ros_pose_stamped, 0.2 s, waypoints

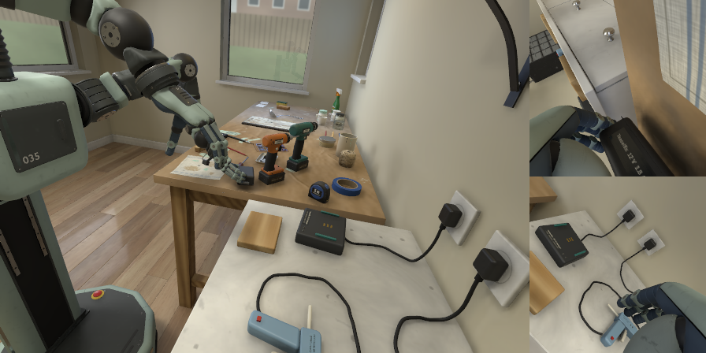R 504 -38 239, 0 0 -100, 100 0 0, 81, tips 13 -10 103, 18 89 104, 3 90 105, -11 90 102. L 473 404 -9, 84 28 -47, -30 95 3, 81, tips 15 17 100, 18 -92 103, 4 -84 106, -10 -82 104. Camera 691 -425 416, -14 89 -44, 97 20 10
right_pose: {position: {x: 0.5045, y: -0.0382, z: 0.2390}, orientation: {x: 0.707, y: 0.707, z: -0.001, w: 0.000}}
right_gripper: {position: 0.0806}
right_thumb: {thumb_x: 0.0125, thumb_y: -0.0103, thumb_z: 0.1033}
right_index: {index_x: 0.0178, index_y: 0.0890, index_z: 0.1043}
right_middle: {middle_x: 0.0033, middle_y: 0.0896, middle_z: 0.1053}
right_ring: {ring_x: -0.0106, ring_y: 0.0899, ring_z: 0.1022}
left_pose: {position: {x: 0.4731, y: 0.4042, z: -0.0086}, orientation: {x: -0.123, y: 0.849, z: 0.089, w: 0.507}}
left_gripper: {position: 0.0806}
left_thumb: {thumb_x: 0.0146, thumb_y: 0.0170, thumb_z: 0.0999}
left_index: {index_x: 0.0183, index_y: -0.0916, index_z: 0.1033}
left_middle: {middle_x: 0.0044, middle_y: -0.0844, middle_z: 0.1062}
left_ring: {ring_x: -0.0101, ring_y: -0.0816, ring_z: 0.1036}

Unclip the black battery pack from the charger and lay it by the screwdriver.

right_pose: {position: {x: 0.5041, y: -0.0384, z: 0.2391}, orientation: {x: 0.707, y: 0.707, z: 0.000, w: 0.000}}
left_pose: {position: {x: 0.4756, y: 0.4040, z: -0.0086}, orientation: {x: -0.123, y: 0.848, z: 0.089, w: 0.507}}
left_gripper: {position: 0.0777}
left_thumb: {thumb_x: 0.0105, thumb_y: 0.0043, thumb_z: 0.1028}
left_index: {index_x: 0.0170, index_y: -0.0734, index_z: 0.1075}
left_middle: {middle_x: 0.0044, middle_y: -0.0724, middle_z: 0.1059}
left_ring: {ring_x: -0.0097, ring_y: -0.0807, ring_z: 0.1038}
